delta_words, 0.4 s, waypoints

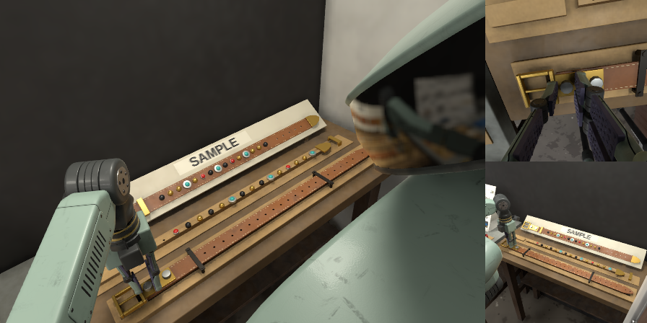R -231 536 356, 0 100 0, 88 0 48, 22. Base. Camera 576, -5 60 80, 100 8 0

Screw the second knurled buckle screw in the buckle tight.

R away 1 cw 51
